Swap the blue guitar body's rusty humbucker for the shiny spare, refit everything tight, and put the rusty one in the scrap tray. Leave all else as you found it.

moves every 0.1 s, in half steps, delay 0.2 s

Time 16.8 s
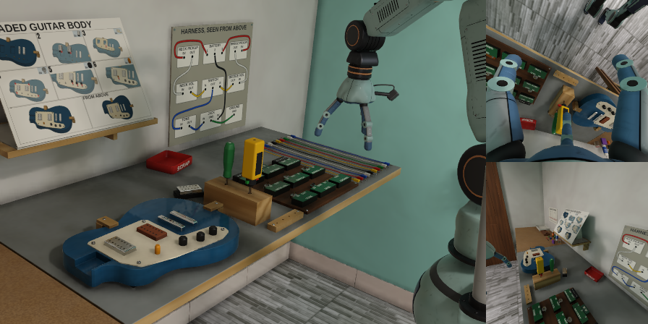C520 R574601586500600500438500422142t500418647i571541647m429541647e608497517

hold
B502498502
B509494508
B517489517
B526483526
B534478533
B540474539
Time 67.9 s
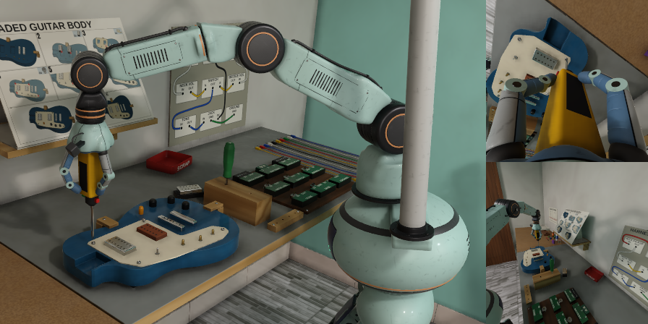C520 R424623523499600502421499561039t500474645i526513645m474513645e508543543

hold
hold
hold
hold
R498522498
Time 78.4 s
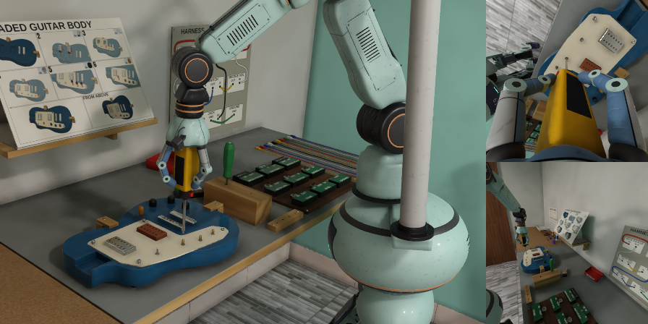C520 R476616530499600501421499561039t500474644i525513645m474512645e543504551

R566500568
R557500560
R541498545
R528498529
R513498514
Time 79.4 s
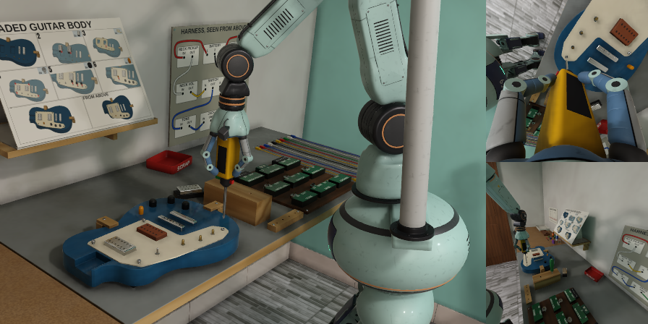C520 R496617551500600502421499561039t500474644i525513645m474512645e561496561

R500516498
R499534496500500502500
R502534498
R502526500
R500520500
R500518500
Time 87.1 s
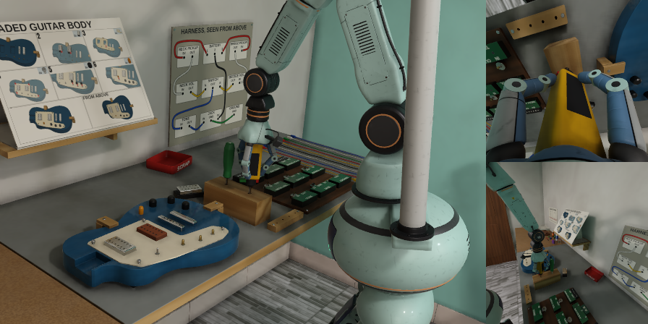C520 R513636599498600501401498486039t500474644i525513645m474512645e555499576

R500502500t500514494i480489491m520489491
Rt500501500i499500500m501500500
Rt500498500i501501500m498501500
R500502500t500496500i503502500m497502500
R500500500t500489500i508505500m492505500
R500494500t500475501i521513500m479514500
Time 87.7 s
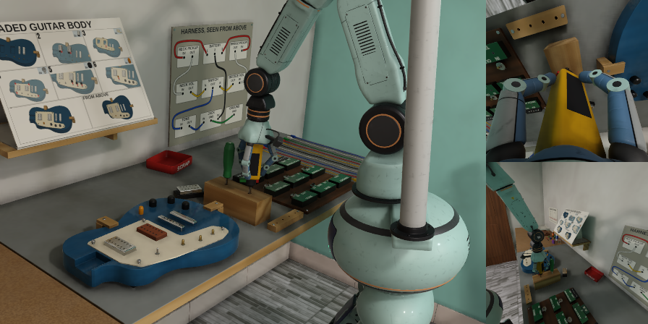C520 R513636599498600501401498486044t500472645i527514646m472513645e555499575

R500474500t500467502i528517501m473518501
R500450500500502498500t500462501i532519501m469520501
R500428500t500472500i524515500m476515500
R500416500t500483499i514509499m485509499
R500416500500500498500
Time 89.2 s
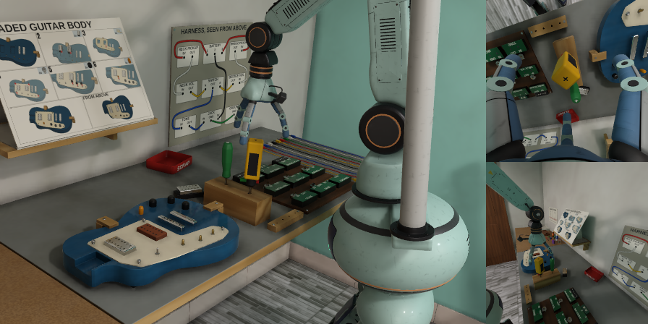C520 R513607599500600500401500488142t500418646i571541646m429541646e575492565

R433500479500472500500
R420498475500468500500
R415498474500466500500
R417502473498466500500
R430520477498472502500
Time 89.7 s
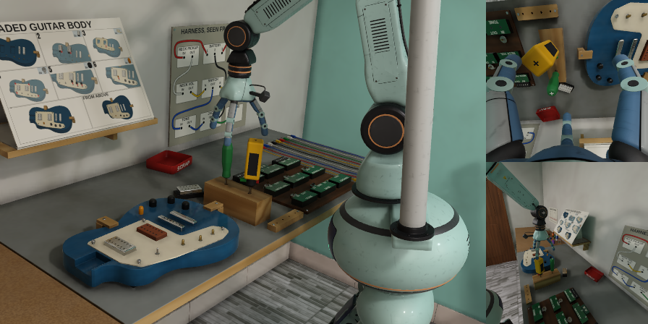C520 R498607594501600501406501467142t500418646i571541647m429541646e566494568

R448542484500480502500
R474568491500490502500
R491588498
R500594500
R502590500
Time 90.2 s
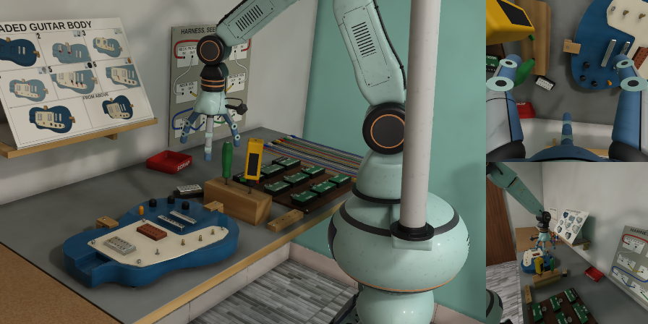C520 R484619589501600500414501449142t500418646i571541647m429541646e550500571

R502574500
R502558500
R500540500
R500530500
R502516500
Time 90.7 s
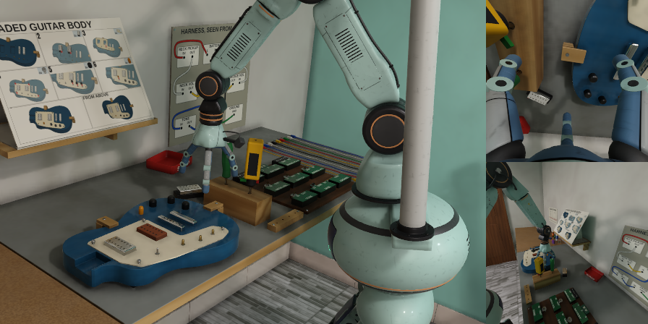C520 R484639589500600500414500449142t500418646i571541647m429541647e538508574

R506504501
R508500500
R510500500
R512500500
R514500499
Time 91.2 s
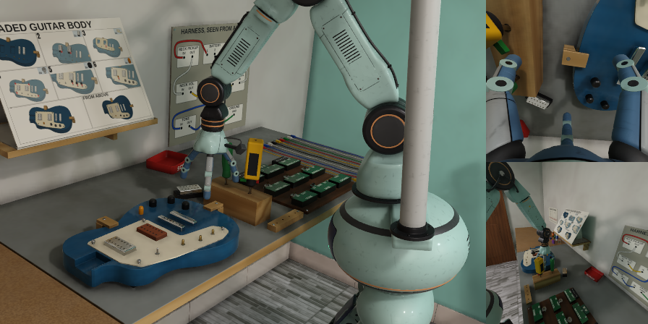C520 R485642589500600500414500449142t500418646i571541647m429541647e536510575

R514500497
R514500497
R510500498t500497499
Rt500499500
hold
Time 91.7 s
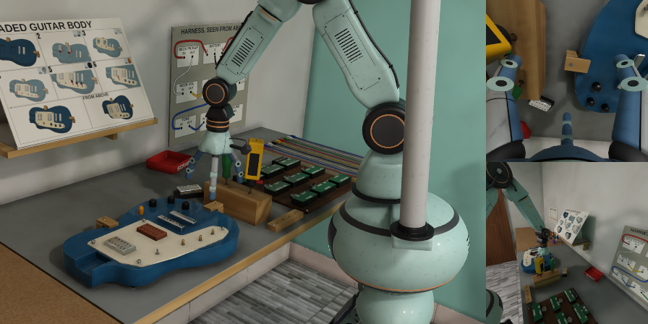C520 R489642589500600500414500449142t500419647i571541647m429541647e537508575

hold
R474490501t500512500i490494500m510494500
R448480496500496500500
R450474465500478500500t500510499i491494499m509494499
R467472427500458500500t500506499i491495499m509495499
R485474401500444500500t500506500i490494500m510494500
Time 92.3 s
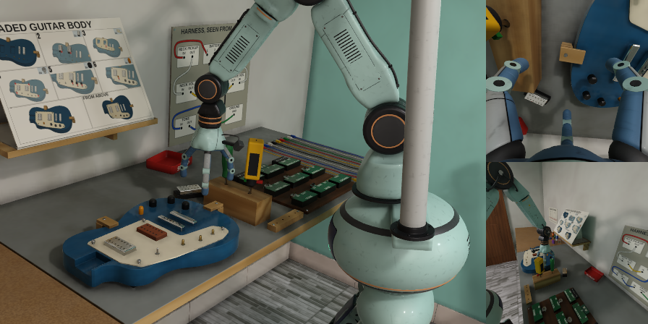C520 R482639588500600500416500446125t500430647i561535647m438536647e536509574

R495480393502440500500t500505500i489494500m511494500
R502488398510446500500t500506500i489494500m511494500
R508494405522454500500t500507500i489494500m511494500
R511498410539462501500t500508500i489494500m511494500
R510502416549468503500t500509500i490494500m511494500
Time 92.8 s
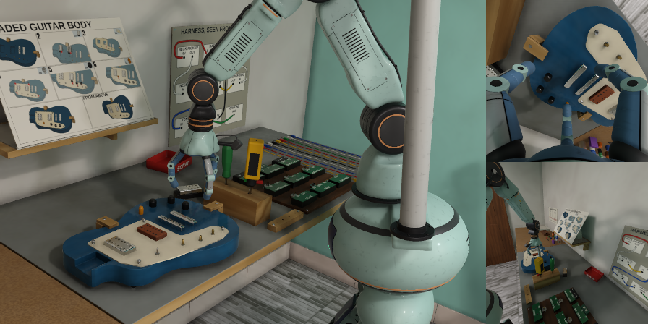C520 R479634562500600507452506413096t500439647i546527646m454527646e538507563

R511506420552470504500t500509500i490494500m510494500
R511510422552470506500t500509500i490494500m510494500
R513510422554470508500t500511500i490494500m510494500
R513512422554470508500t500512500i490494500m510494500
R512516424554470506500t500512500i490494500m510494500
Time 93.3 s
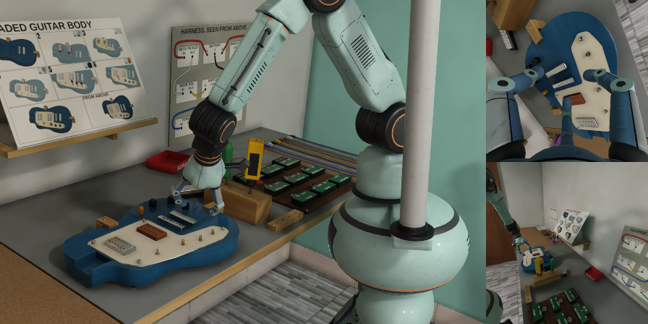C520 R482634541488586550479547414062t500453647i531518646m469518646e535511542

R510522427556470505500t500512500i490494500m510494500
R505530430556470505500t500512500i494497500m506497500
R501538433554470504500t500512500i495497500m505497500
R495548436554470506500t500512500i497498500m503498500
R490556439554470506500t500507497i489494495m511493495
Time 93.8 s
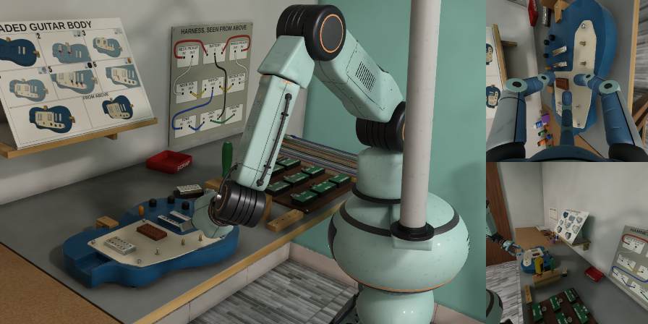C520 R483639521465550579496583445029t500473647i518510647m482510647e531530512

R489562443554470506500t500504500i499499500m501499500
R488562449550472504500t500509497i490494495m510494495
R485552466542478504500t500518492i481489487m519489487
R483540485529484502500t500499501i504502502m496503502
R479528506516490501500i509506505
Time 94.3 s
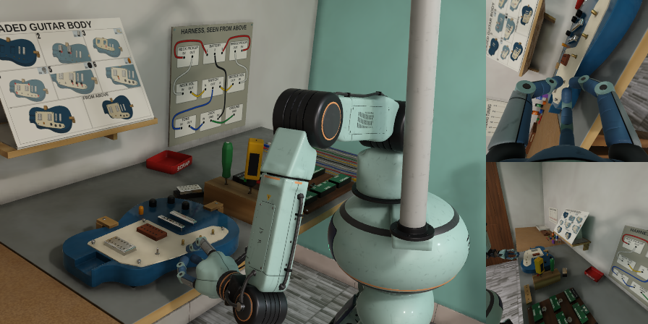C520 R480654505441506581500600493000t500490643i506502642m494502642e532571488

R480516520
R487508517
hold
hold
hold
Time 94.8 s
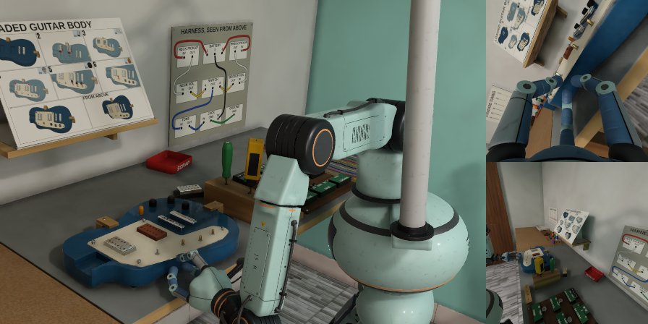C520 R476658507438500578500600500017t500483646i514508646m486508646e530578489

hold
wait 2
R489500514
R479500529
R476500531
R480498524500498500500
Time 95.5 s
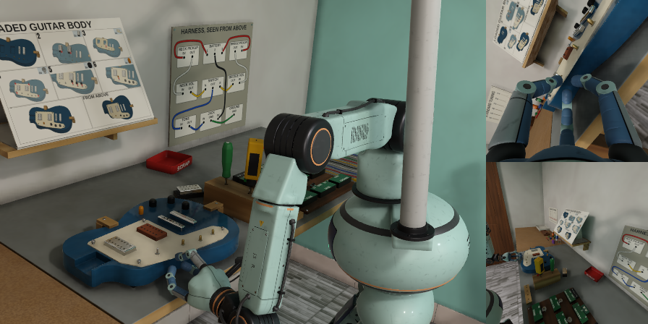C520 R474658509438500578500600500017t500483646i515508647m486509647e529577490

R491498514
hold
R498500500
hold
Rt500505500i496498500m503498500
hold
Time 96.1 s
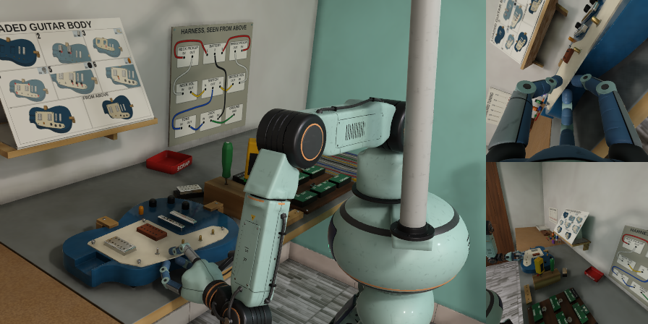C520 R471658513437500578500600500017t500483646i515508647m486508646e525576493

Rt500505500i495498500m503498500
Rt500505500i495497500m503498500
Rt500505500i495497500m503498500
R500500502t500501500i500499499m503498500
Rt500499499m504497500
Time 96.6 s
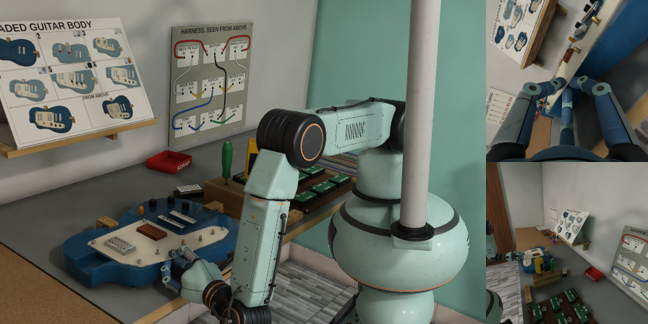C520 R471658513437500578500600500006t500490647i510506647m490506646e525576493

Rm504497500
Rm504497500
Rt500501500i499499500m501499499
Rt500514493i484491490m515491489
Rt500525485i471484477m528483475
Rt500531477i466480466m534479463
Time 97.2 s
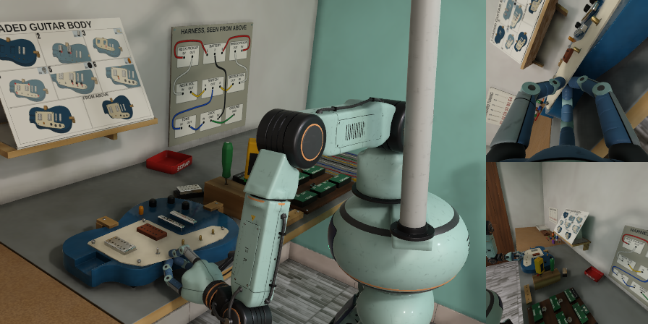C520 R471658513437500578500600500004t500489647i509505646m493505647e525576493

Rt500529478m533479465
Rm533479465
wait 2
R500500498502500500500
R500498498504500501500
R500494500505500503500
R500488500505500505500
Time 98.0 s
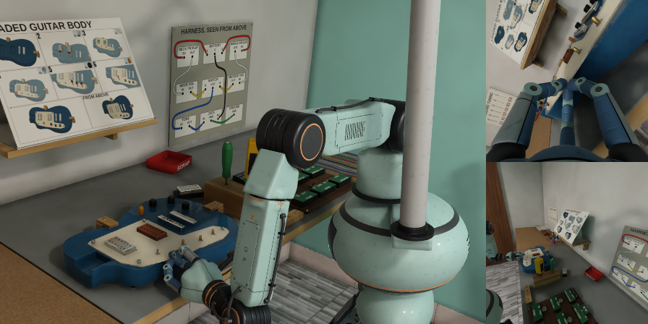C520 R471658513437500578500600501000t500492645i505504644m496504645e525577493

R500484500
R500480500
R500474500
R500474502
R500484500
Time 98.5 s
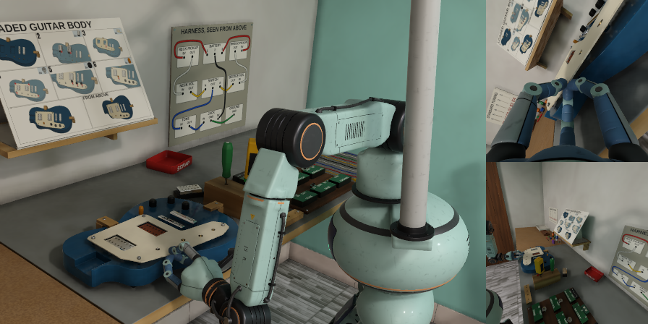C520 R471654513437496578498600503000t500492645i505504644m496504645e525576493

hold
hold
hold
hold
R484498479502500498500
R465498456501502496500
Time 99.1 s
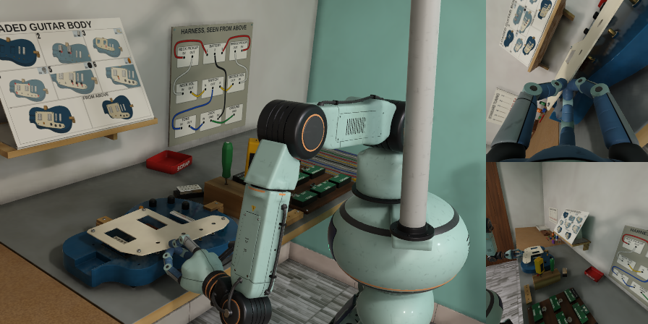C520 R471651513437496578498600503000t500492645i505504644m496504645e526572493

R452500442501500496500
R445504435504500497500
R448508441506506497500
R456512454507512496500
R470514471507510496500
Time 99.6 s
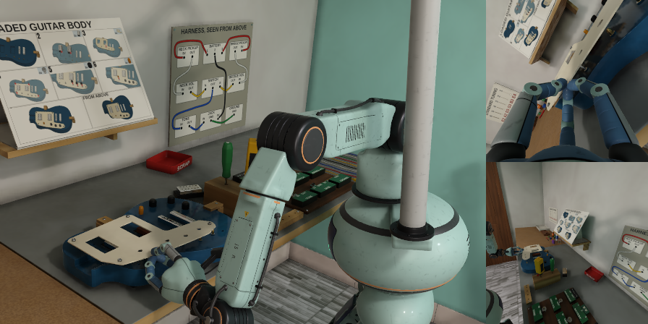C520 R461651502438497578501600505000t500492645i505504644m496504645e526580492

R481514485
R491512494502500500500
R498514498
R500510500
hold
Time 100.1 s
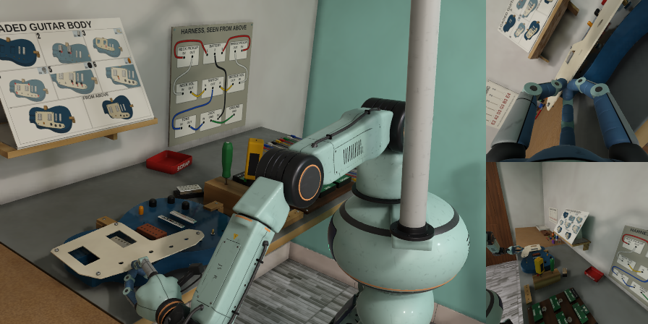C520 R454654494444495583504600509000t500492645i505504644m496504645e527596492

hold
Rt500526481i470482471m531480469
Rt500513493i485491490m516490489
Rt500499500i500500501m499500500
Rt500497500i502501500m498501500
Rt500496499i503502499m497502499
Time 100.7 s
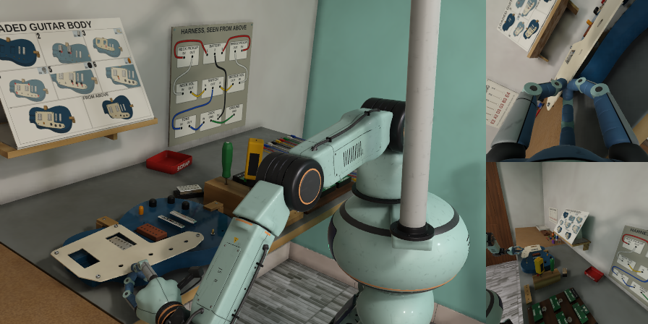C520 R454655494444495583504600509000t500492645i506505645m495504645e527598492

Rt500495500i505502500m494503500
Rt500494501i505502501m494502501
Rt500497501i505502502m495502501
Rm497501501
R508502488
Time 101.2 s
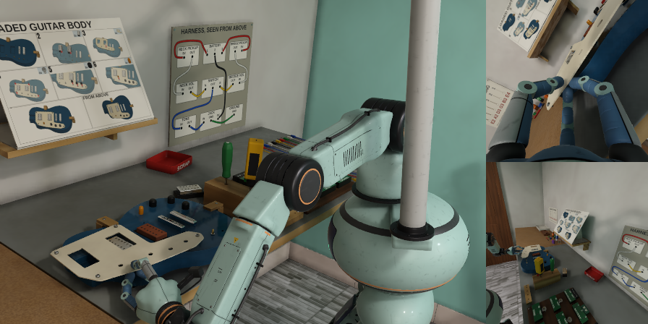C520 R454655494444495583504600509012t500485646i511507645m489508646e527598492

R517502474
R522502469i501500500m499500500
R519502472
R511500484
R505500493
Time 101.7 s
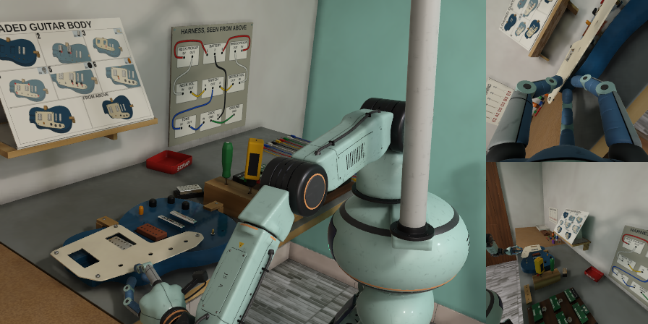C520 R457656490444495583504600509016t500484646i514508647m486508646e530600490

hold
hold
hold
R503480495488508500500t500491500i508504500m492504500
R504456491474516501500t500479500i518510500m482510500
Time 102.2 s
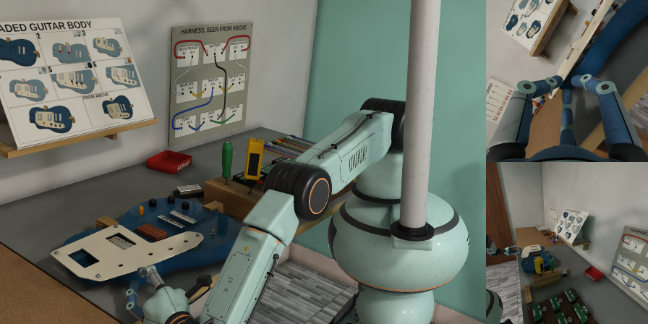C520 R458656488444495583504600509017t500484646i514508646m486508646e531601489

R505440495460524504500t500480500i517510500m483510500
R503436506452528503500i512507500m488507500
R496448523447532502500
R491462538445532503500
R490470551446534505500
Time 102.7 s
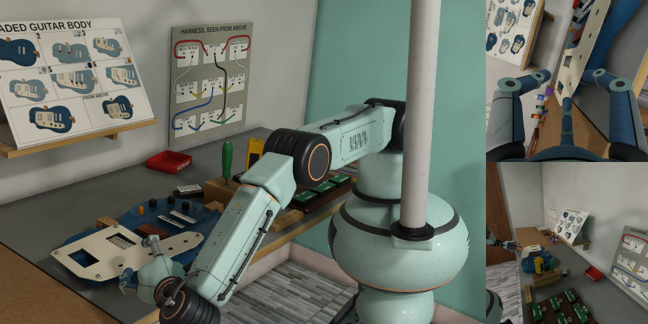C520 R460643489462526589499596472059t500462646i533519647m468519647e527579491

R490474555447532502500
R489476557445532503500
R489476557445532503500
R489480557445532503500
R489484559445532503500
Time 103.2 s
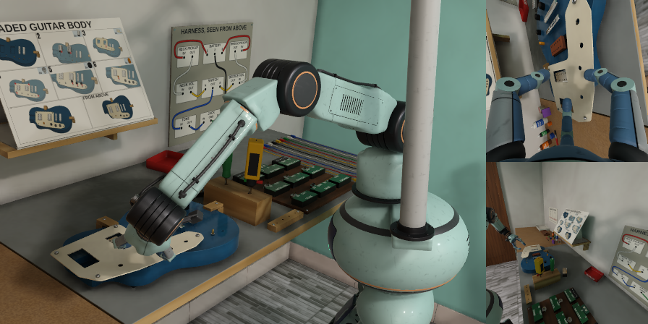C520 R458638502484563576483574435061t500462646i533519647m467519647e522555504

R488490565445532503500
R488498576445532503500
R488508586445532503500
R489516590448532504500
R492520581454528503500
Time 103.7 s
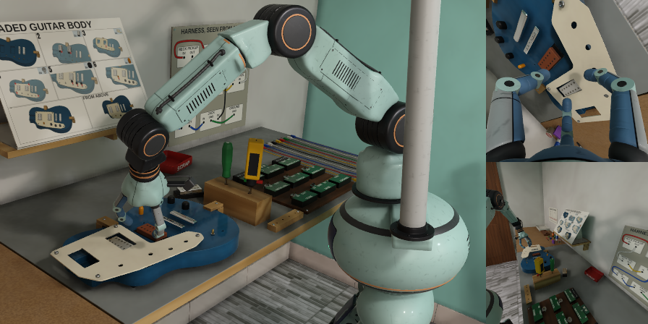C520 R455637519499593538458534416061t500461646i533519647m467519647e520532528

R494520571460522502500
R494514550470516502500
R496508533480512502500
R499504516
hold
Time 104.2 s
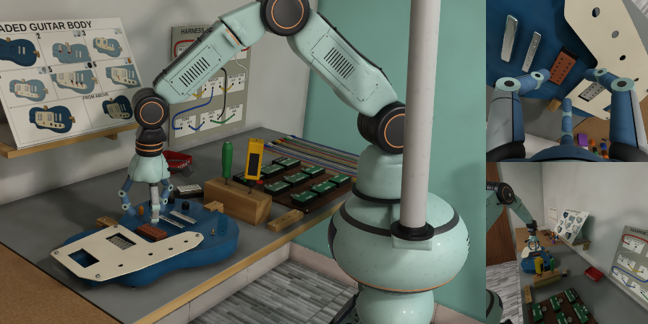C520 R453642537500600501439501421061t500461646i533519647m467519647e519524551

R500502500500500500500
hold
hold
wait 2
R502522500
R502544502
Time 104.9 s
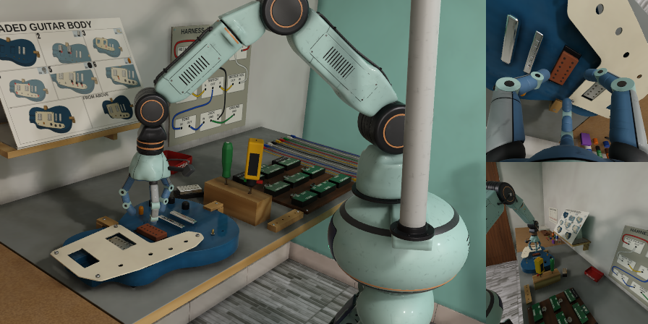C520 R453642538500600500438500421061t500461646i533519647m467519647e519524552

R500548502
R500540500
R502530500
R502522500
R500512500
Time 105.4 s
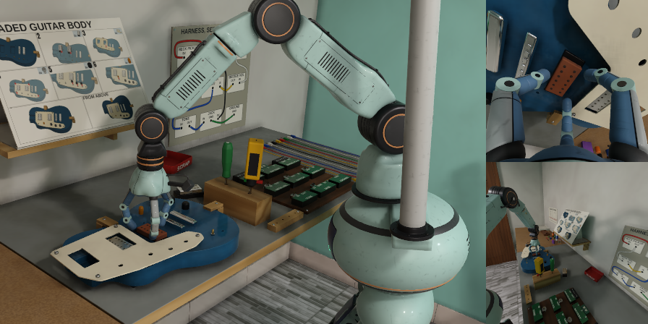C520 R453652538500600500438500421061t500461646i533519647m467519647e515528551

hold
hold
Rt500505500i496498500m504498500
hold
Ri496498500
Rt500499500i496498500m504498500
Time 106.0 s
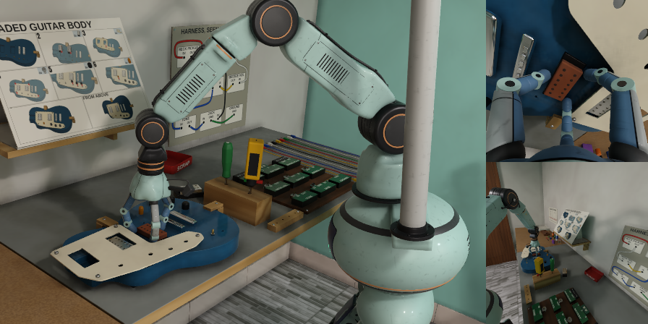C520 R454654538500600500438500421057t500464646i532518646m468518646e514530551

Ri496498500m504498500
Ri496498500m504498500
Ri496498500m504498500
Ri496498500m504498500
Ri496498500m504498500
Ri501500500m504497500
Rt500501500i499499500m501499500
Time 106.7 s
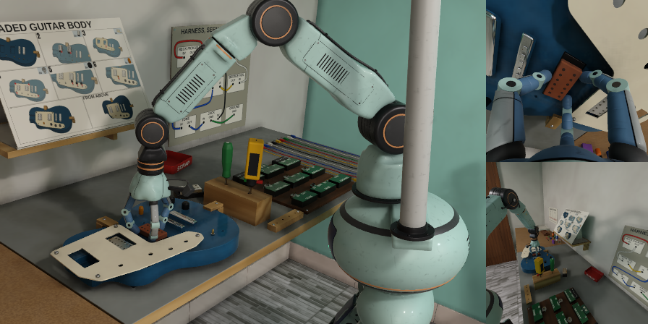C520 R453654538500600500438500421047t500464646i526515646m475515646e514530551

Rt500505499i494497498m505497498
Rt500509498i489494496m510494496
Rt500510497i488493495m512492495
R500494500i492493497m509492496
R500480502t500511497i495493498m506492497
R500464502i497493498
R502454500i497492498m504492498
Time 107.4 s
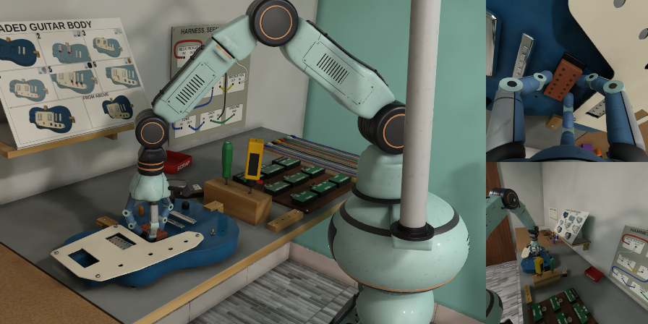C520 R454654538500600500438500421037t500466646i519514644m482513645e514530551

R505452517500504500500
R507456547500514502500i497492498m503491497
R511468577498524502500
R517486595498532502500
R518496604501536504500t500511497i498492498m502491498
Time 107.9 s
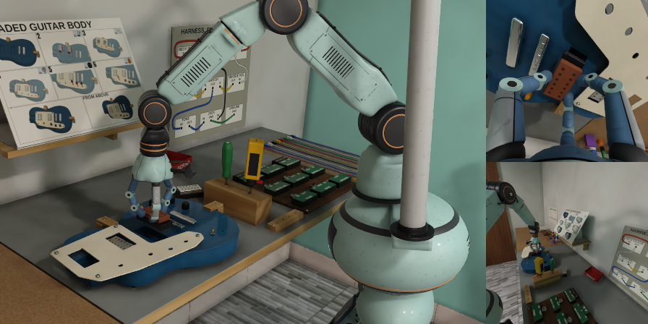C520 R454643542499600500434499424037t500466646i519513645m482513645e520523554

R519498606501534504500
R519500606499534504500
R519500608499536504500
R519500608500536502500i499492499m501492498
R519498606500536502500
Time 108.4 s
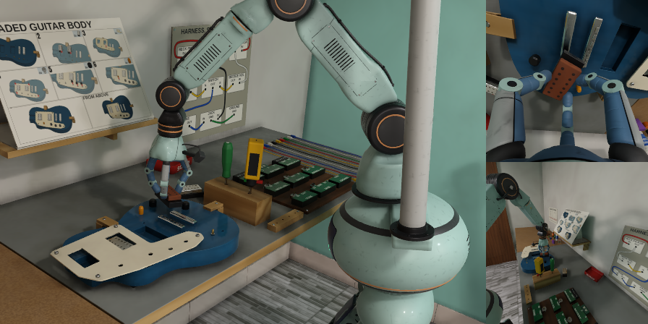C520 R459641570495600499414495449037t500465647i519512645m482512645e525517567

R518498604501534504500
R518498604501534504500
R519498606501536504500
R519500608501536504500
R519500606501534504500
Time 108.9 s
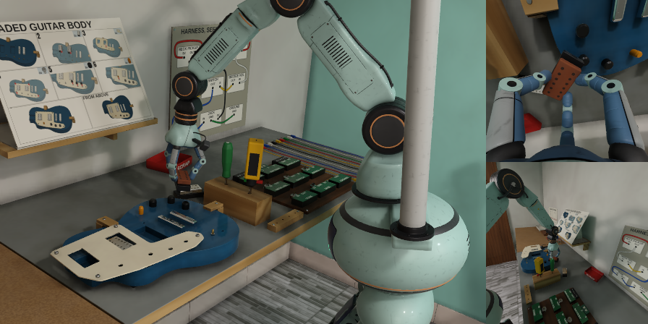C520 R464641599492600500402492480037t500465647i519512645m482512645e528517580

R517500605501534504500
R508498604501536504500t500513496i500492498
R498498602501536504500
R485498599499538504500
R471498593499538504500
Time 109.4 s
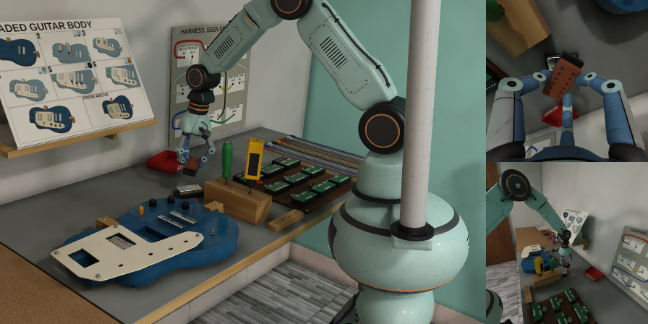C520 R468640632488599504402488517037t500465647i519511645m482512645e530521595

R463496591501536504500
R460496589501536506500
R460496589501538506500
R460498589501538506500
R460498589501536504500
